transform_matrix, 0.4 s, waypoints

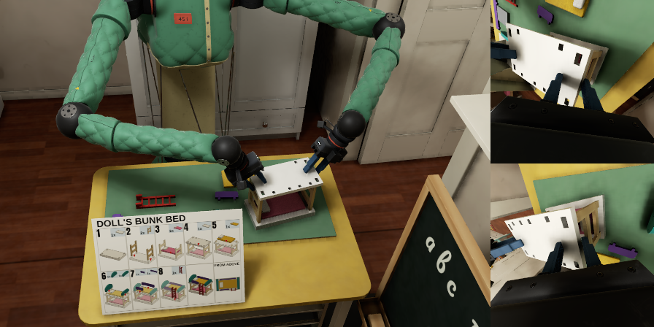R 811 78 177, -4 52 -85, 6 -85 -52, 36. L 796 271 178, 4 -53 -85, -6 84 -53, 37. Base. Camera 1832 -283 1360, -67 21 -71, 26 97 4
right matrix: 0.998 0.056 -0.039 0.811 0.068 -0.852 0.518 0.078 -0.004 -0.520 -0.854 0.177; gripper: 0.036
left matrix: -0.998 -0.057 0.037 0.796 -0.068 0.845 -0.531 0.271 -0.001 -0.532 -0.847 0.178; gripper: 0.037
base: 0.000 0.000 0.000

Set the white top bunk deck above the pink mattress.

right matrix: 0.998 0.057 -0.039 0.810 0.069 -0.848 0.525 0.078 -0.003 -0.527 -0.850 0.176; gripper: 0.033
left matrix: -0.998 -0.057 0.037 0.795 -0.068 0.845 -0.531 0.265 -0.001 -0.532 -0.847 0.174; gripper: 0.032
